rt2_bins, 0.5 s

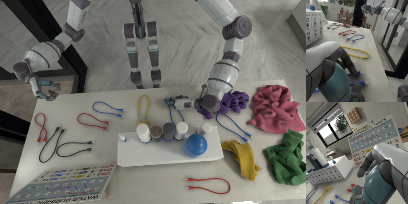R 476 -470 185, 7 90 -43, 98 1 17, 12, tips 24 35 133, 26 81 135, 8 54 93. L 492 196 29, -61 -36 -71, -37 92 -15, 11, tips 24 -36 133, 26 -81 135, 9 -54 93. Base. Camera 953 87 970, -43 -2 -90, 5 100 -5

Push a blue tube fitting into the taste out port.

0 128 128 128 128 128 128 230 128 128 128 128 128 128 128 128 128 124 133 115 125 127 119 231 128 128 128 128 128 128 128 128 128 128 128 128
